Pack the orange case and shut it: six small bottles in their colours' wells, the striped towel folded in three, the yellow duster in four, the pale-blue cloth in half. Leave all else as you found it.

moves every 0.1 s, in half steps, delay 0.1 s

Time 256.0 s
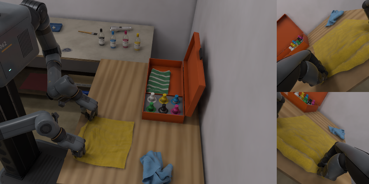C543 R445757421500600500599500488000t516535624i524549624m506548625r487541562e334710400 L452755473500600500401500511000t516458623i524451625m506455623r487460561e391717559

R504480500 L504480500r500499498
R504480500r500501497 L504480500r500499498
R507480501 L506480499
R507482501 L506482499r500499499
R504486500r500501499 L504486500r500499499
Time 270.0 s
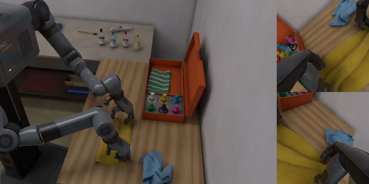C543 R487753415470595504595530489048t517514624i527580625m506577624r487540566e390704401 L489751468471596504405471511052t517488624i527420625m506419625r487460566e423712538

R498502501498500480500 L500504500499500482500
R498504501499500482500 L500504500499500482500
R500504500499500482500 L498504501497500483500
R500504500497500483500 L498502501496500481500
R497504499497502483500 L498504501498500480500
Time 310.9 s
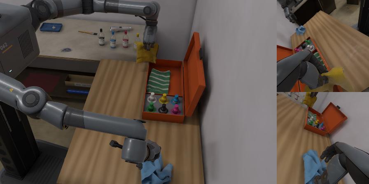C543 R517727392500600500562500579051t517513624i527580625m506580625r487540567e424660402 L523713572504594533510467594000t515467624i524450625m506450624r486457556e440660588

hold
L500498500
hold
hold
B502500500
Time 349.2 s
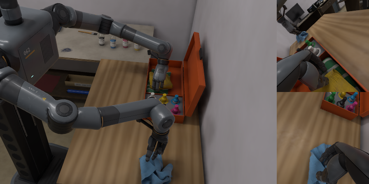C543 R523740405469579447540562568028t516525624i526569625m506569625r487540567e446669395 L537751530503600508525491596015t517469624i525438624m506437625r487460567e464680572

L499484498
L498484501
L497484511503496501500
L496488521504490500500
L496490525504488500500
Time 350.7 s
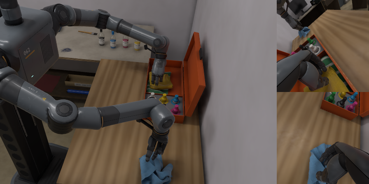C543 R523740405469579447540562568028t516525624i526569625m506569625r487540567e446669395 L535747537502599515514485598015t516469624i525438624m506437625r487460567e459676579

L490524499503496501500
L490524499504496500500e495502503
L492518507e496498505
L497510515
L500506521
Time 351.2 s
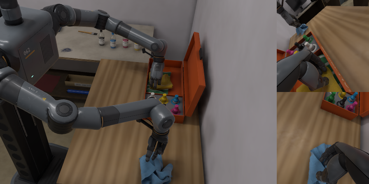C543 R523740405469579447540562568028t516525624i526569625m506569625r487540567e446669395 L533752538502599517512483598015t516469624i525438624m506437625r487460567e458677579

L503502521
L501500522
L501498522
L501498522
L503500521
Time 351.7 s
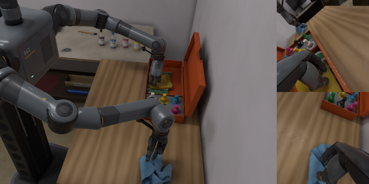C543 R523740405469579447540562568028t516525624i526569625m506569625r487540567e446669395 L534752544502599517512483598015t516469624i525438624m506437625r487460567e457676580

L504500523
L504500523
L501500522
L501500522
L501500522
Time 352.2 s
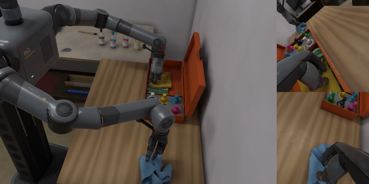C543 R523740405469579447540562568028t516525624i526569625m506569625r487540567e446669395 L535752549502599517512483598015t516469624i525438624m506437625r487460567e457676580

L501500522
L502500524
L502498524
L504498523
L502500524
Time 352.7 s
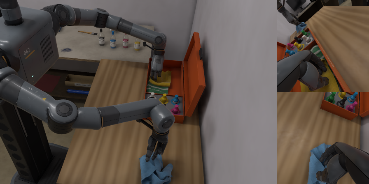C543 R523740405469579447540562568028t516525624i526569625m506569625r487540567e446669395 L535752556502599517512483598015t516469624i525438624m506437625r487460567e457675581

L501500522
L503498521
L502490520
L502482515
L501474511
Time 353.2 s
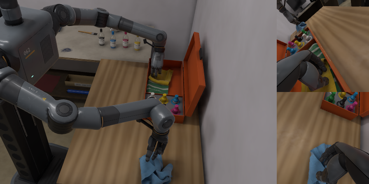C543 R523740405469579447540562568028t516525624i526569625m506569625r487540567e446669395 L536751562502599517512483598015t517469624i525438624m506437625r487460567e457675581

L502468508
L501466506
L499464503
L495460491497498499500e491476517
L491456480495496498500e489474520
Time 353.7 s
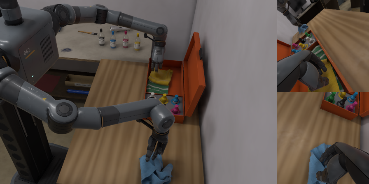C543 R523740405469579447540562568028t516525624i526569625m506569625r487540567e446669395 L536742563502599517512483598015t517469624i525438624m506437625r487460567e456671583

L488452475494496501500e485478518
L489452472492496502500e487480514
L491462475492498502500
L493474483496498500500
L496488493
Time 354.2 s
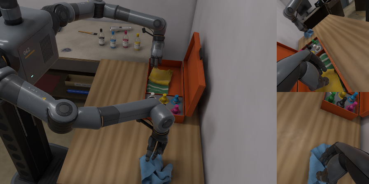C543 R523740405469579447540562568028t516525624i526569625m506569625r487540567e446668395 L533731557501599511509489599015t517469624i525438624m506437625r487460567e453665588

L499496498498500501500
hold
hold
R500502500 L496500481500496500500t500503500i500497500m500497500
R500506500 L493496460499494498500t500508500i501492500m500492500
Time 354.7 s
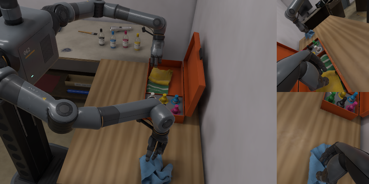C543 R523740405469579447540562568028t516525624i526569625m506569625r487540567e446668395 L533730556501599510508490599015t516469624i525438624m506437625r487460567e453664588

R498510501 L490494439497490499500t500513500i501486501m500487500
R498512501 L488492422497488499500t500511500m500489500
R500514500 L486492414497486499500i501493500
R500514500 L486492414496486500500
R500512500 L488492415496486500500e505500497
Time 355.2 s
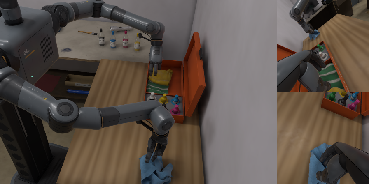C543 R523743405469579447540562568028t516525624i526569625m506569625r487540567e446670397 L530728537500600509497491600042t516482624i526423625m506424625r487460567e451664589

R500512500 L488492415496486500500
R500514500 L486492414496488500500
R500514500 L486492414496488500500
R500512500 L486492414497486499500
R499510498 L487494413496486498500
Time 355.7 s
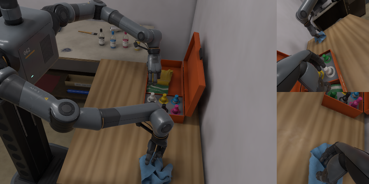C543 R523747405469579447540562568028t516525624i526569625m506569625r487540567e447671399 L526726514499600505485494599043t516483624i526423625m506423625r487460567e453666587

R498508497 L487496413495488498500
R497508495 L490500414496488500500
R497506495 L493506414497488499500
R496504493 L495510413497490499500
R495500491 L496512415497492499500
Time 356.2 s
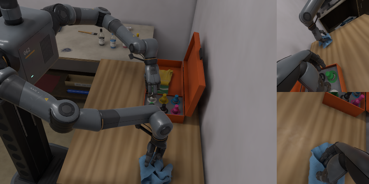C543 R522749404469579447540562568028t516525624i526569625m506569625r487540567e446672399 L523726490499600502473497596043t516483624i526423625m506423625r487460567e459673580

R495500491 L496512415497492499500
R495500491e498494488 L495512413499490498500
R495500491 L496512415499490498500
R496498493 L496510433497494499500
R495500496 L496506452497496499500
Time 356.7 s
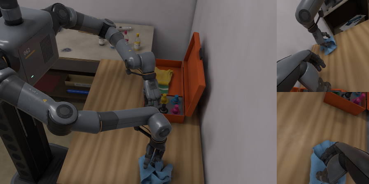C543 R521749402469579447540562568028t516525624i526569625m506569625r487540567e445671396 L522729467499600501465499594043t516483624i526423625m506423625r487460567e466683566

L498502476
hold
L501500502499500498500
hold
hold
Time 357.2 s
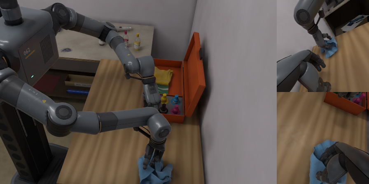C543 R521749402469579447540562568028t516525624i526569625m506569625r487540567e445672395 L522730462500600500464500593043t516483624i526423625m506423625r487460567e468685561

R499500498t500504500i500496500m500497500
R498500497t500506500i499494500m500495500
R497500495m500494500
R497498495t500505500i499494500m500494500
R497498495t500504500i499494500m500494500
R497500495t500504500i499494500m500494500
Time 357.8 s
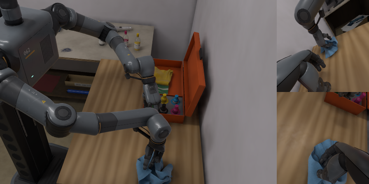C543 R520749401469579447540562568016t516531624i525563625m506563625r487540567e444672394 L522730462500600500464500593043t516483624i526423625m506423625r487460567e467685562

Rt500505500i499494500m500494500
Rt500505500i499494500m500494500
Rt500505500i499493500m500494500
Rt500505500i499493499m500494500
Rt500505500i499494499m500494500
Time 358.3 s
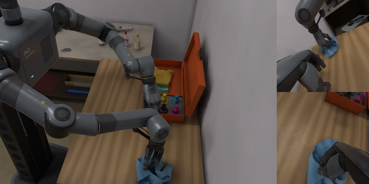C543 R520749400469579447540562568000t517537624i524554625m506554625r487540567e444672393 L522730462500600500464500593043t516483624i526423625m506423625r487460567e467685562

Rt500507499m500495499
Rt501507499i500496499
Rt502510497i499494498m500496498r500500499
Rt503516495i499490497m500494497r500500497
Rt503520492i499487495m500492495
Rr500500497
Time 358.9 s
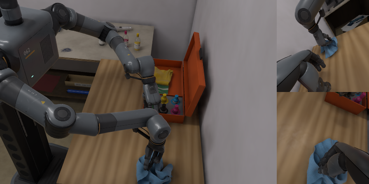C543 R520749400469579447540562568000t516539625i524552625m506548625r487540566e444672393 L522730462500600500464500593043t516483624i526423625m506423625r487460567e467685562

Rr500500497
Rm500494497r500500497
R498498501502502499500r500500497
R496492500503506498500r500500497
R491486496506510494500
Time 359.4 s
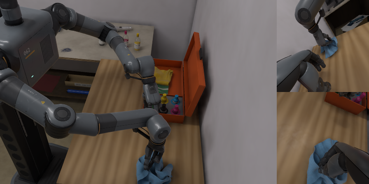C543 R520749400469579447540561568000t515540624i524552625m506546624r487540561e444672393 L522730462500600500464500593043t516483624i526423625m506423625r487460567e467685562

R486480496511516491500r500501497
R483476494515520489500
R481474495515522489500
R476478495515524489500r500501499
R476482498515526487500r500502499
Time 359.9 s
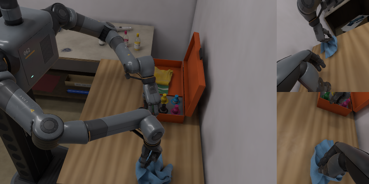C543 R516744400469586460555551566000t515540624i524552625m506546624r487541557e436671380 L522730462500600500464500593043t516483624i526423625m506423625r487460567e467685562

R474488499515526487500
R472492500513526486500
R471496498513526486500
R472498500513524486500
R470502501512524484500
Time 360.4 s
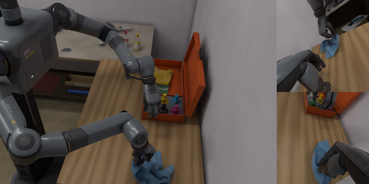C543 R509741400474594479576534556000t515540624i524552625m506546624r486543556e421674367 L522730462500600500464500593043t516483624i526423625m506423625r487460567e467685562

R471504502511526482500e442506471
R471508502511526482500
R471512502509526483500
R472516504508526482500
R473516506508524482500
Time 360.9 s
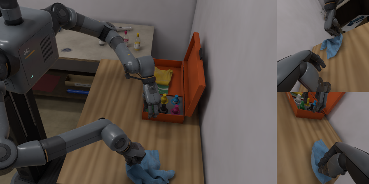C543 R503742401485599492590517540000t515540624i524552625m506546624r486543556e405676360 L522730462500600500464500593043t516483624i526423625m506423625r487460567e467685562

R473516506506524483500
R479514503505520485500
R485510502504512491500
R494504501502506496500
L500500500
